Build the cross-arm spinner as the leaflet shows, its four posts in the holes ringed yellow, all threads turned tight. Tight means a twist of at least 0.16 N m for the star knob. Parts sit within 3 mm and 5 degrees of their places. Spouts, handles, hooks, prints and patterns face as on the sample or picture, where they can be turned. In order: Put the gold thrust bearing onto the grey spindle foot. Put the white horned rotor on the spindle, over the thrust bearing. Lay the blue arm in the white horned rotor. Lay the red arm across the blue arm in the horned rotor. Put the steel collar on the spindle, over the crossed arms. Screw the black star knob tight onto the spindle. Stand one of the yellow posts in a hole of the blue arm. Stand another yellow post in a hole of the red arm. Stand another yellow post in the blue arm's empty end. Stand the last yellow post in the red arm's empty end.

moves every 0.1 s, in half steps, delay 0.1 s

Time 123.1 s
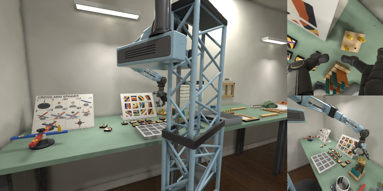C507 R551570598500600499563501577033t500471658i530624657m500527660r470622660e471455527

R520524530
R503516512
hold
hold
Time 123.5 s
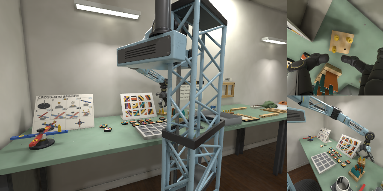C507 R557574606500600499564500577033t500471658i530624657m500527660r470622660e481459532

hold
hold
hold
R498500499
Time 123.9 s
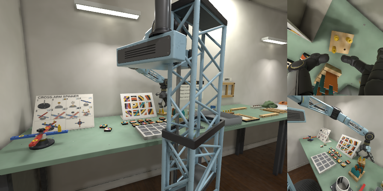C507 R557574606500600500564500577033t500471658i530624657m500527660r470622660e480459532

hold
hold
hold
R500522497499500502500
R498544496
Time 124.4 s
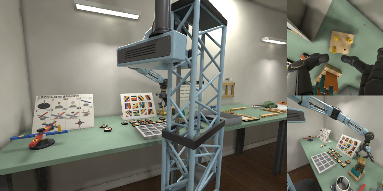C507 R557574606500600500564499577033t500471658i530624657m500527660r470622660e480459531

R498558496e511538496
R498552499
R500540497
R502524501
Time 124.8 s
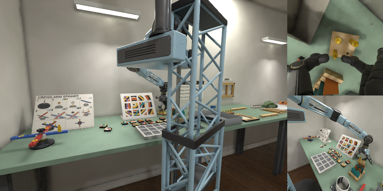C507 R557584605500600499564501577033t500471658i530624657m500527660r470622660e483466531

R500512500
hold
hold
hold
